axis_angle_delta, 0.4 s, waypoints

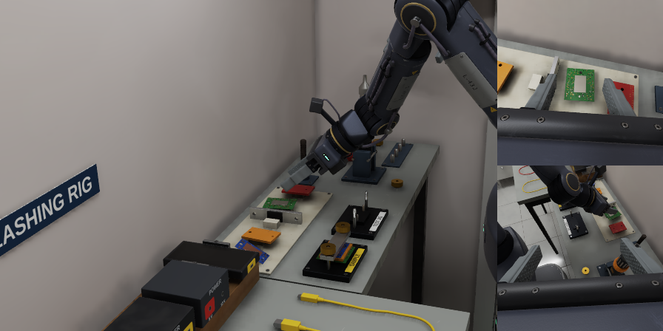R 360 -115 289, 23 78 -59, 96 -27 1, 110. L 554 132 74, 76 11 -64, 14 -99 -1, 64. Camera 70 1428 619, 38 -86 -35, -92 -39 -5

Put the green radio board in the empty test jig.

right position: 0.0 0.0 0.0
left position: 2.9 0.1 -5.1; rotation: -0.68 -0.12 0.72 0.5
